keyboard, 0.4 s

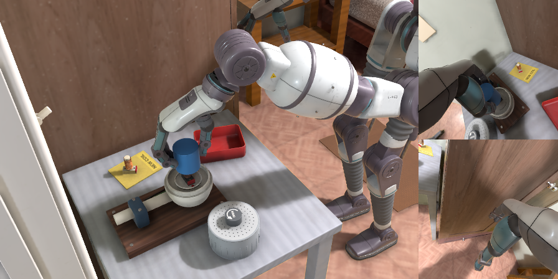R 131 774 1341, 0 100 1, -99 0 13, 119, tips 21 -14 152, 30 130 154, 6 130 155. L -90 693 752, 0 100 0, 96 0 27, 46, tips 22 -25 153, 30 -92 155, 6 -90 154. Base. Camera 1659, -4 66 75, 100 6 0

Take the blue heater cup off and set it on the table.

L> d67 r16 w17 x15
